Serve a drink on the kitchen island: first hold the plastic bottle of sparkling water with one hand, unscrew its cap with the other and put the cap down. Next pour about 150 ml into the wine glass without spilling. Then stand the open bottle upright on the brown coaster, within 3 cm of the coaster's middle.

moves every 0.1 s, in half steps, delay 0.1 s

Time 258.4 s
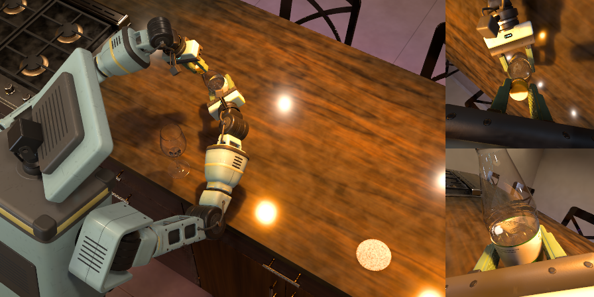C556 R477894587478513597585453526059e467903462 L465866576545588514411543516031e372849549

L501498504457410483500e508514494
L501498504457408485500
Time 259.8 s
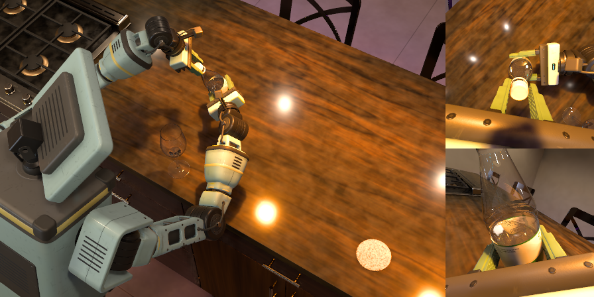C556 R477894587478513597584452526059e467903462 L464864576546588515499517401031e374853547

L488486498
L474478496499500502500
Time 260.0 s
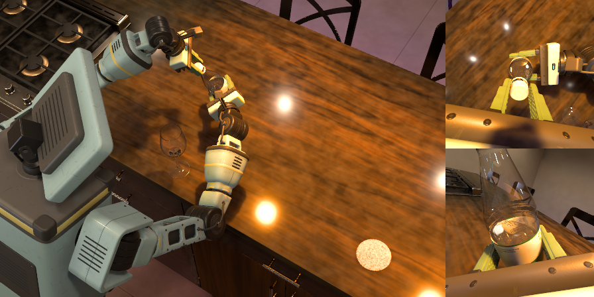C556 R477894587478513597584452526059e467903462 L464864576546588515499517401031e374853547

L460498501495500511500
L453532505491500522500
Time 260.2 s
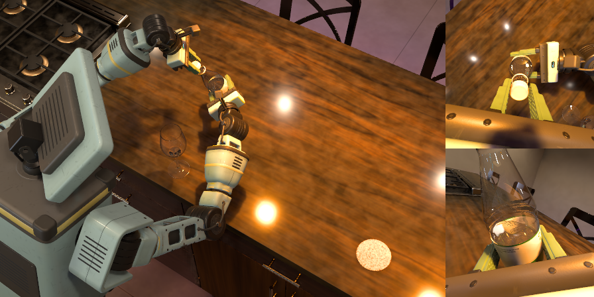C556 R477894587478513597584452526059e467903462 L461862576545588515499517401031e373853548

L450566508492498527500e493528504
L450590508492498527500e490544505
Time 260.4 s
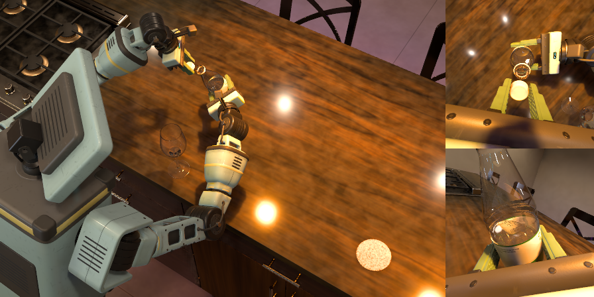C556 R477894587478513597584452526059e467903462 L456865577538592512498514401031e372854549

L452600508490500526500e486550506
L455598505491500524500
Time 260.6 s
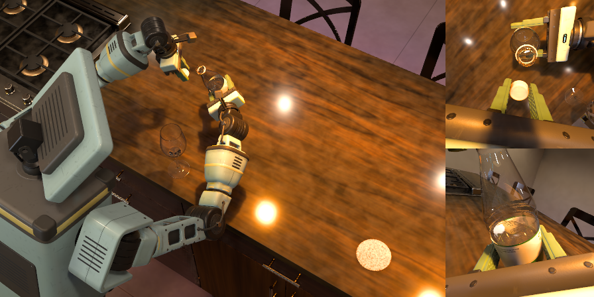C556 R477894587478513597584452526059e466903462 L451875577529595509498511401031e370859550

L456600499493498523500
L459598496494498521500
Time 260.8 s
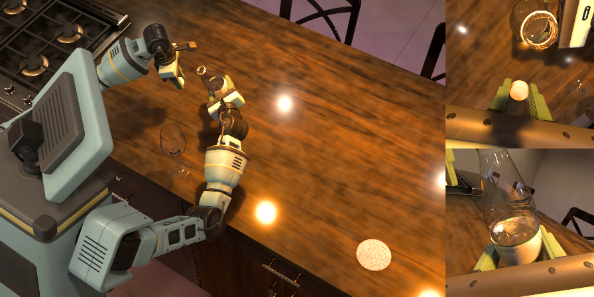C556 R477894587478514597584452526059e467903462 L446886578520598506497506400031e369864550

L462604495494500521500
L466602494494500521500
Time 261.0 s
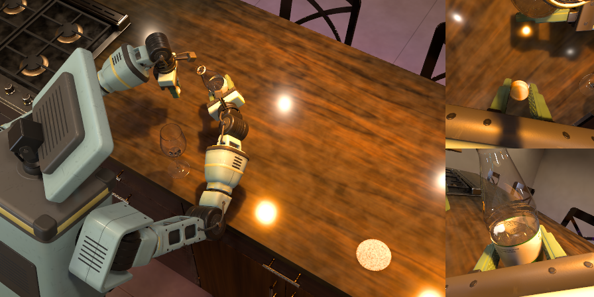C556 R477894587478513597584452526059e467903462 L440900578510599503497503400031e366872550

L477590493495500515500
L487578494498500508500
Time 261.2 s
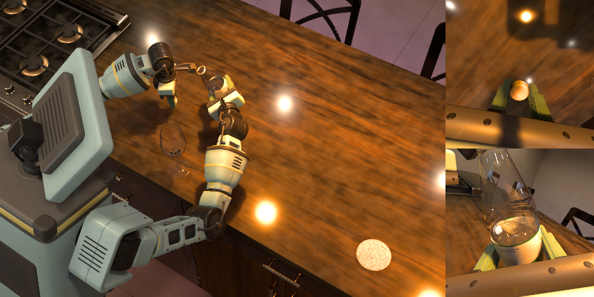C556 R477894587478513597584452526059e467903462 L438908577504600501497501400031e366874550

L492558498
L496542499
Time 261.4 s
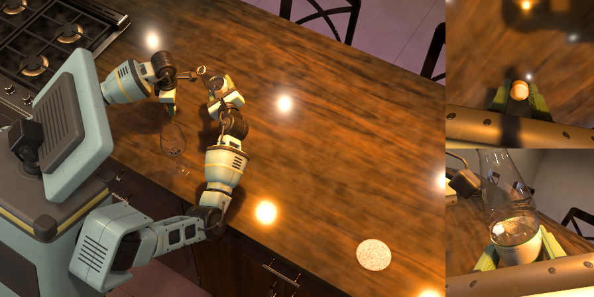C556 R477894587478513597584452526059e467903462 L436917577501600500497500400031e365878549

L498530499500500500500
L500520500
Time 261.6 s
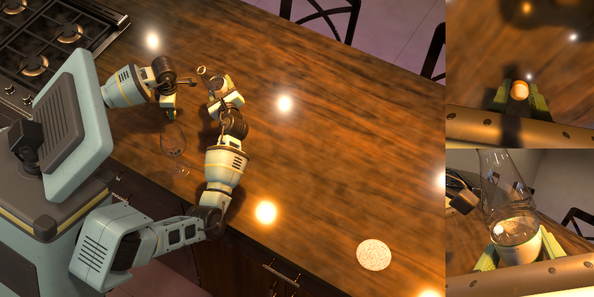C556 R477894587478513597584452526059e467903462 L436923577500600500497500400031e364881548

L500512500
L501506498
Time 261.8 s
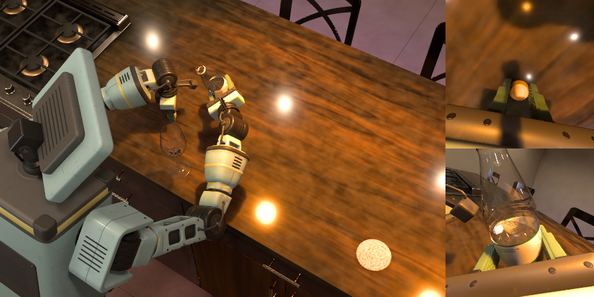C556 R477894587478513597584452526059e467903462 L436924577500600500497500400031e364881548

hold
hold
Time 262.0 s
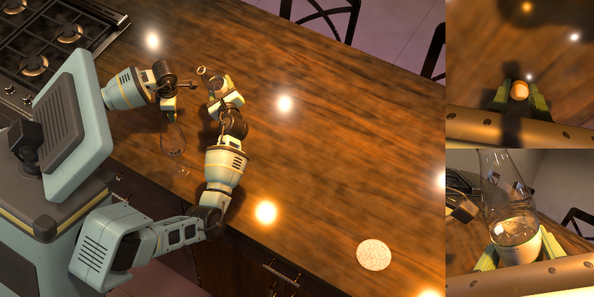C556 R477894587478513597584452526059e467903462 L436924577501600500497500400031e364881548

L500500500
hold
